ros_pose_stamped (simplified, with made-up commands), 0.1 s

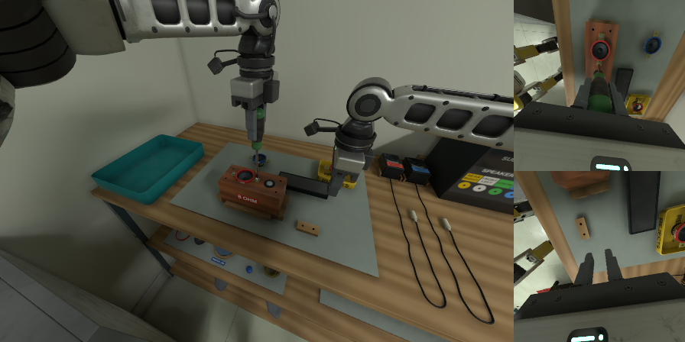R 424 -186 993, -1 0 -100, 93 -36 -1, 22. L 499 5 1104, 0 0 -100, 87 -49 0, 29. Base. Head 0 40. Camera 125 1 1296, 77 1 -64, 1 -100 0
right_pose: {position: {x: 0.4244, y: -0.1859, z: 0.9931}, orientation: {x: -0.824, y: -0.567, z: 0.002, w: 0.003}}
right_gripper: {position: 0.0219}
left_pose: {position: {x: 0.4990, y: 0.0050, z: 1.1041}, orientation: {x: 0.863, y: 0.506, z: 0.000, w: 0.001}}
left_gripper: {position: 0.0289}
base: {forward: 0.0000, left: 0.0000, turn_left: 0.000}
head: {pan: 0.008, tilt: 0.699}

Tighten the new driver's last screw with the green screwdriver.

right_pose: {position: {x: 0.4243, y: -0.1860, z: 0.9929}, orientation: {x: -0.824, y: -0.567, z: 0.002, w: 0.003}}
left_pose: {position: {x: 0.4991, y: 0.0051, z: 1.0970}, orientation: {x: 0.812, y: 0.583, z: 0.001, w: 0.001}}
left_gripper: {position: 0.0000}
